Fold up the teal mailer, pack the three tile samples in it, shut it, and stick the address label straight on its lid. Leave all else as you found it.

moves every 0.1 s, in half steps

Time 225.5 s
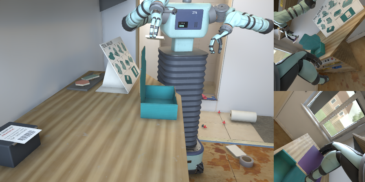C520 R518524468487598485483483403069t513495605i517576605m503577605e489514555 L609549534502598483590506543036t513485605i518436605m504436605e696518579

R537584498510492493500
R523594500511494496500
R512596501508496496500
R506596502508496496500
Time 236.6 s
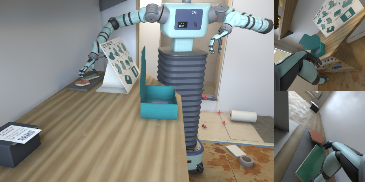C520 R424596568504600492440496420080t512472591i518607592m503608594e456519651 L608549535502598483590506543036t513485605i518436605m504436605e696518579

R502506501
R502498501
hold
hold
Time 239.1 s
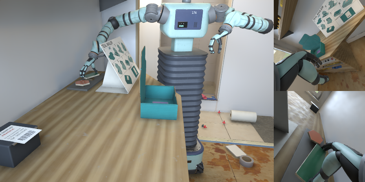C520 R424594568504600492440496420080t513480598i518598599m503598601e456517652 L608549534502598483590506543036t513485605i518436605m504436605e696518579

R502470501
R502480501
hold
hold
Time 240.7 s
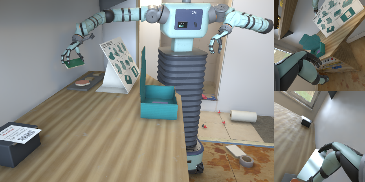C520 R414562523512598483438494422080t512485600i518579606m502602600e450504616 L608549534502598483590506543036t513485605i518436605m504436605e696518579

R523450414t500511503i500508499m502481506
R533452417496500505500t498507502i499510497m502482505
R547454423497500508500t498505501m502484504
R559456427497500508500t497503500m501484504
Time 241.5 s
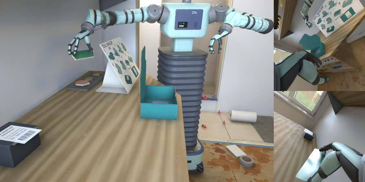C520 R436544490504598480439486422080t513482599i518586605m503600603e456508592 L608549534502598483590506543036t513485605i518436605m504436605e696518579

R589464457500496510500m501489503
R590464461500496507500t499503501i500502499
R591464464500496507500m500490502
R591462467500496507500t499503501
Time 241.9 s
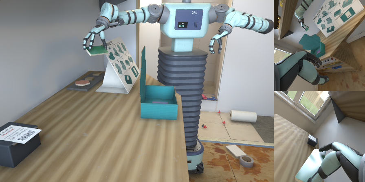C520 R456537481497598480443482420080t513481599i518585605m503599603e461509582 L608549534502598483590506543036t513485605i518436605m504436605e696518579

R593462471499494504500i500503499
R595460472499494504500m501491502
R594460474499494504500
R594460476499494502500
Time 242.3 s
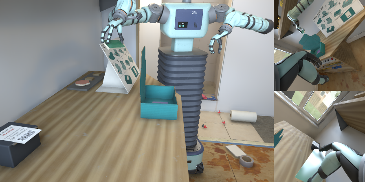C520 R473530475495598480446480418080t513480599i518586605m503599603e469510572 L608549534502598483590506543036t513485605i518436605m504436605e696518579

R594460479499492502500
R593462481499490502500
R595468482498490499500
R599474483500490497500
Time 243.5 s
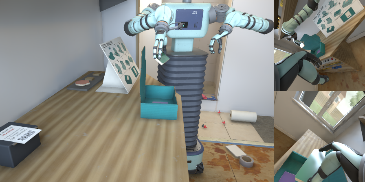C520 R525546467504599487462489408080t514480599i518586605m503599603e492521556 L609549534502598483590506543036t513485605i518436605m504436605e696518579

R507592508507498498500e510532507
R504588508506498499500e510528507
R501580508504498498500
R502572507504498498500
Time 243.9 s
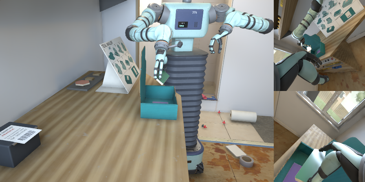C520 R526564468505600492463494407080t514480599i518586605m503599603e493528558 L609549534502598483590506543036t513485605i518436605m504436605e696518579

R501562506
R499552504
R499528504
hold
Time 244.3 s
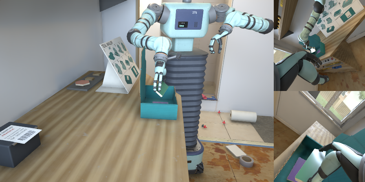C520 R526578468506600493463496407080t514480599i518586605m503599603e495532559 L609549534502599483590506543036t513485605i518436605m504436605e696518579

hold
hold
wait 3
R499496504
hold
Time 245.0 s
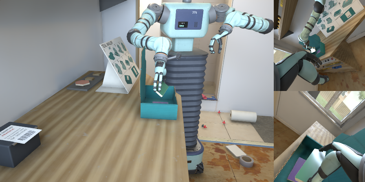C520 R526578468506600493463496407080t514480599i518586605m503599603e495532559 L609549534502599483590506543036t513485605i518436605m504436605e696518579

hold
hold
R502512504499502502500
R502528504496502502500
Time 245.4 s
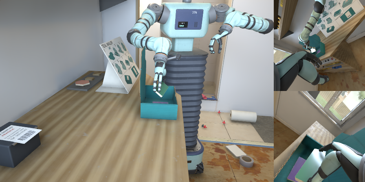C520 R526580469505600493463495407080t514480599i518586605m503599603e495533559 L609549534502598483590506543036t513485605i518436605m504436605e696518579

R502532504493500502500
R502532504493500502500
R504530505493500502500
R504528505495500504500
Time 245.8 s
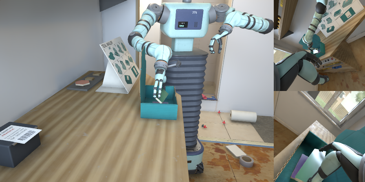C520 R526588469504599488463490408080t514480599i518586605m503599603e497537561 L609549534502599483590506543036t513485605i518436605m504436605e696518579

R502522504496500502500
R503516502
R503514502497500500500
R502514504
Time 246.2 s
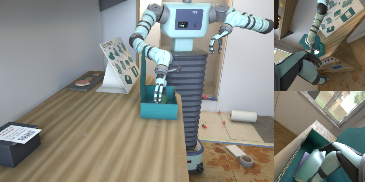C520 R527593469503599486463488408080t514480599i518586605m503599603e498539562 L609549534502598483590506543036t513485605i518436605m504436605e696518579

hold
R500498503
hold
hold
R500498503t499501501i500501500m500496502
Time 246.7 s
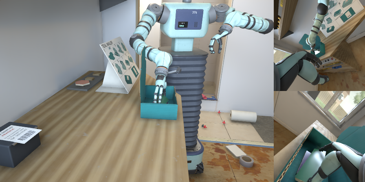C520 R527594469503599486463488408080t514480599i518587605m503599603e499540562 L609549534502598483590506543036t513485605i518436605m504436605e696518579

Rt499500500i500499500m500500501
Rt500499499i500501499m500501499
Rt498499498i500502499m500501498
Rt500498498i500504499m500502498
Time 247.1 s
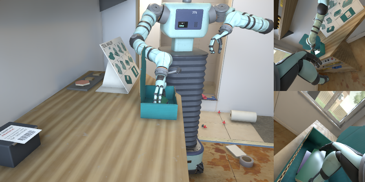C520 R527594469503599486463488408080t512479597i518588604m503601602e499540562 L609549534502599483590506543036t513485605i518436605m504436605e696518579

Rt500497498i500504499m500502498
Rt501499500i500508496m500501498
Rt501502501i500508495m500499499
R499498502t502503502i500508495m500498500
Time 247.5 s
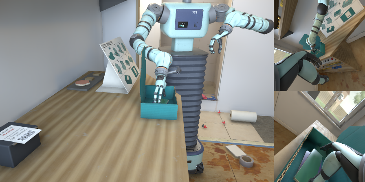C520 R527594469503599486463488408080t513478597i518594602m503601600e499540562 L609549534502598483590506543036t513485605i518436605m504436605e696518579

R499502502t501502501m500498500
R498506503t499501501
R498508503i500504497m500498500
R498508503
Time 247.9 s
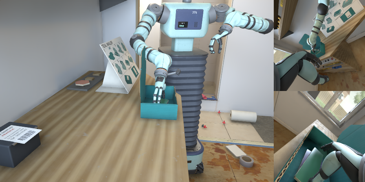C520 R526597469503599486463488408080t513480598i518597601m503599600e499540562 L609549534502598483590506543036t513485605i518436605m504436605e696518579

R498508503
R498508503
R499506502t500501500
R499502502
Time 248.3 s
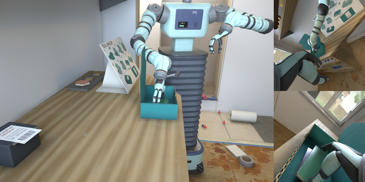C520 R526599469503599486463488408080t513480598i518597601m503599600e500541562 L609549535502598483590506543036t513485605i518436605m504436605e696518579

hold
R500498503
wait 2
Rt500497498i500505496m500504498
R499492502t498496498i500507495
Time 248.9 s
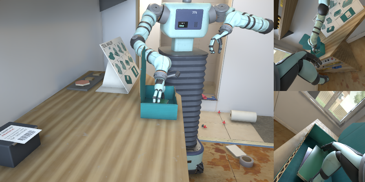C520 R526599469503599486463488408080t513481598i518597601m503599600e500541562 L609549534502598483590506543036t513485605i518436605m504436605e696518579

R499482502i500507495m500503498e494490495
R502470501t500498499i500505496
R500454503t501499499i500504496
R500440503i500503497
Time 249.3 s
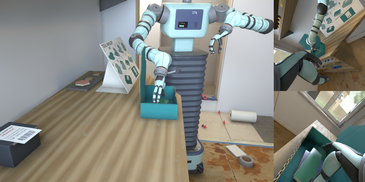C520 R526593469503599486463488408080t512476596i518601598m503602598e497539562 L609549534502599483590506543036t513485605i518436605m504436605e696518579

R500428503i500503497
R499418502499500502500i500503497
R501408498499498502500e483466489
R504402495496496502500e485460486
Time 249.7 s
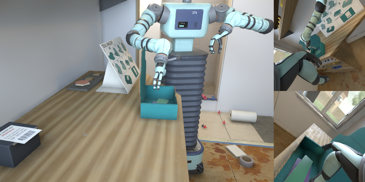C520 R526576469502599485464487408080t513476596i517601598m503602598e493533561 L609549535502599483590506543036t513485605i518436605m504436605e696518579

R506400492492496504500e491462485
R506398489491494505500
R503398490490494507500
R501398488487492507500
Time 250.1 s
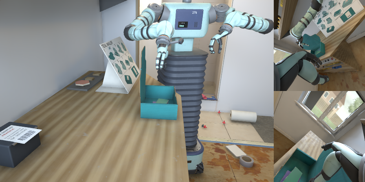C520 R527554466499597478468479408080t513476596i517601598m503602598e491525558 L609549534502599483590506543036t513485605i518436605m504436605e696518579

R497400488485492509500
R490400490485492509500
R482402494484490508500
R471406495484490508500e475458503
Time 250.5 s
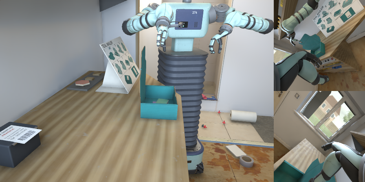C520 R525532463495594466476466409080t513476596i517602598m503602598e488518557 L609549534502599483590506543036t513485605i518436605m504436605e696518579

R450420502487492507500
R430438512490492510500
R415464523494494508500
R407486529498498506500
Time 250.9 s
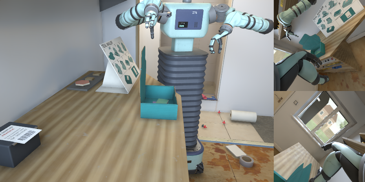C520 R513519464492591459484458411080t513476596i517602598m503602598e477511563 L609549534502599483590506543036t513485605i518436605m504436605e696518579

R407502532501498506500
R409512533504498505500
R412518536505500504500
R414522537505502504500
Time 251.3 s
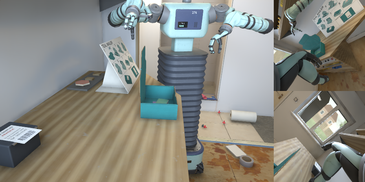C520 R489522471488591460486459410080t513476596i517602598m503602598e466508575 L608549534502598483590506543036t513485605i518436605m504436605e696518579

R412522539508502503500
R414522540509502502500
R414522543509502502500e472468549
R416522544509502502500e476468547
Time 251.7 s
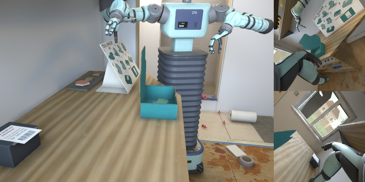C520 R469528479486593466486464408080t513476596i517602598m503602598e458503587 L608549534502599483590506543036t513485605i518436605m504436605e696518579

R416520544510502500500
R415518545512502501500
R418518548512502501500
R419516549511502499500
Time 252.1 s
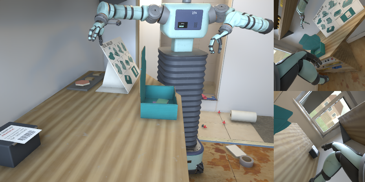C520 R452533488485595472485470406080t513476596i517602598m503602598e454496597 L608549534502598483590506543036t513485605i518436605m504436605e696518579

R420516552512502497500
R422520556514504498500
R425524558514504498500
R426526560512504497500
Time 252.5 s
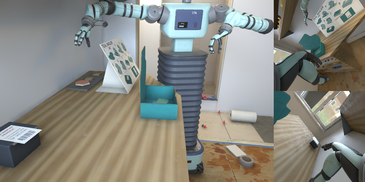C520 R432539501487598483483481403080t513476596i517602598m503602598e453491603 L608549534502598483590506543036t513485605i518436605m504436605e696518579

R434532563514502495500
R442538566514502495500
R452548566511504496500
R464558566509504495500
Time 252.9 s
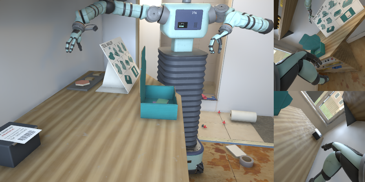C520 R418548515490599492480490403080t513476596i517602598m503602598e452489607 L608549534502599483590506543036t513485605i518436605m504436605e696518579

R477566566509502495500
R490572563508500496500
R500574556505500496500
R507572550505502496500
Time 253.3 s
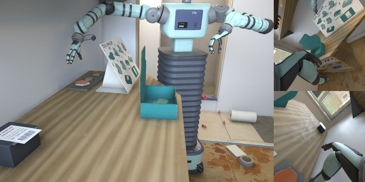C520 R415565528494600497479496402080t513476596i517602598m503602598e451492612 L608549534502599483590506543036t513485605i518436605m504436605e696518579

R511564544505502496500
R512560537
R512554530501500498500
R512548524501500498500
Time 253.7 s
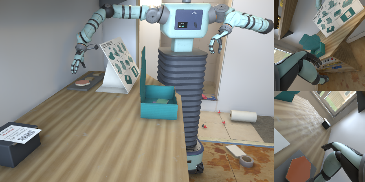C520 R417578535495600500478499402080t513476596i517602598m503602598e450497615 L608549534502599483590506543036t513485605i518436605m504436605e696518579

R511540519501500498500
R509532512
R505516506
R502502504
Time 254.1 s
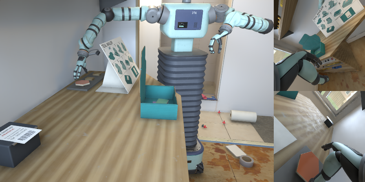C520 R418587538497600500478500402080t513476596i517602598m503602598e450502616 L608549534502598483590506543036t513485605i518436605m504436605e696518579

hold
hold
hold
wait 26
R503510502t500503502i500493503m500496503
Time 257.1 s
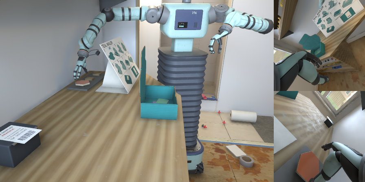C520 R418587538496600500478500402080t513476596i517601598m503602598e450502616 L608549534502598483590506543036t513485605i518436605m504436605e696518579

R502524504t500505503m500495503
R500528503i501495501m500495503
R500524503t500503502i501501499m500496502
R502522501t500503502
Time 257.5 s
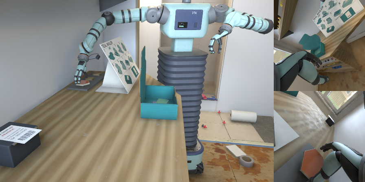C520 R418594538497600500478500402080t513481599i518594601m503596601e450508615 L608549534502598483590506543036t513485605i518436605m504436605e696518579

R503520502i500501499m500501500
R503510502t500502500i500497501m500499500
Rt500499500i500500499m500500501
Rt500502501i500499501m500499501
Rt500507502i500497501m500498500
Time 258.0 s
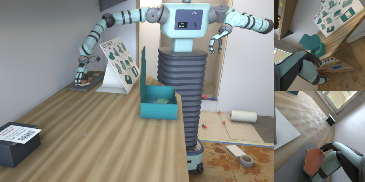C520 R418596538497600500478500402080t513484600i518594601m503596602e451512615 L608549534502598483590506543036t513485605i518436605m504436605e696518579

Rt500503501i500500501m500497501
Rt500506503i500496503m500492503
Rt500508503i500491503m500490503
Rt500509503i500487503m500490502
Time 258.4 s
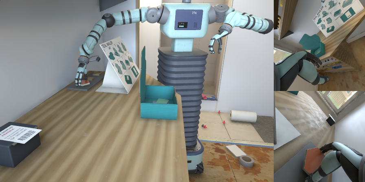C520 R418596538497600500478500402080t513492604i518587605m503587605e451512615 L608549534502598483590506543036t513485605i518436605m504436605e696518579

Rt500509502m500493501
Rt500501500i500499500m500494500
Rt500499500i500495501m500498500
Rt501512502i499487502m500494500
Rt501527502i499480501m500491500
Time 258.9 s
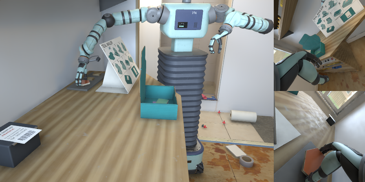C520 R418596538497600500478500402078t512492604i518582605m503583605e451512615 L608549534502598483590506543036t513485605i518436605m504436605e696518579

Rt501532501i499480500m500490500
Rt501533502i500476499m500486500
Rt501535502i500475499
Rt501534502i500476499m500487499
Rt501534502i499477499
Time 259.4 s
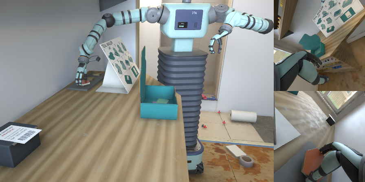C520 R418596538497600500478500402074t512493604i518579605m503580605e451511615 L608549534502598483590506543036t513485605i518436605m504436605e696518579

hold
Rt502536502
hold
R500490503
R502482501
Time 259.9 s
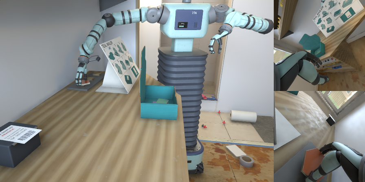C520 R418596538497600500478500402074t513493604i517579605m503580605e451511615 L608549534502598483590506543036t513485605i518436605m504436605e696518579

R502476501
R503474502
R503468502
R503468502
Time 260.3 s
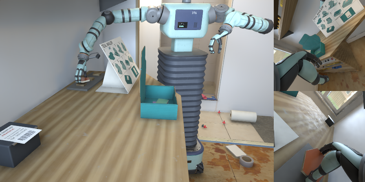C520 R418592538496600500478500402074t513493604i517579605m503580605e450506616 L608549534502599483590506543036t513485605i518436605m504436605e696518579

R502478501
hold
hold
hold
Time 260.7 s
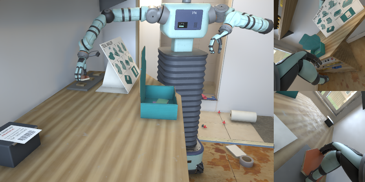C520 R418589538497600500478500402074t513493604i517579605m503580605e450504616 L608549534502599483590506543036t513485605i518436605m504436605e696518579

R499470494t500536502
R495442486
R492428474497502500500
R490424464e504464478
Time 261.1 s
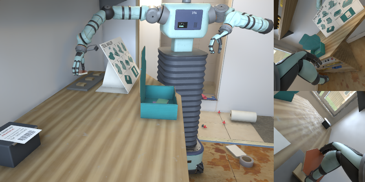C520 R417578534496600499477499403074t512493604i517579605m503580605e450499615 L608549535502598483590506543036t513485605i518436605m504436605e696518579

R490418457497502500500e505468476
R489414451496504502500
R494416445493504502500
R501418443492502501500
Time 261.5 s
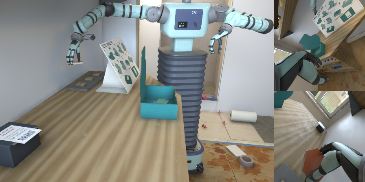C520 R415560522496600496475495403074t512493604i517579605m503580605e451494609 L608549534502599483590506543036t513485605i518436605m504436605e696518579

R511422440492502501500
R520426437490502503500
R534436436488502503500
R549446437486502505500
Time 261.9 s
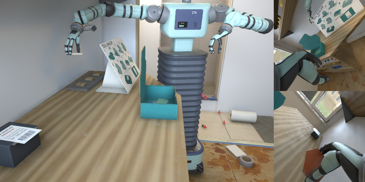C520 R419547509495599490474489404074t512493604i517579605m503580605e453494603 L608549534502598483590506543036t513485605i518436605m504436605e696518579

R560452438486500505500
R571460441485500503500
R577468446485500503500
R582474449485498503500
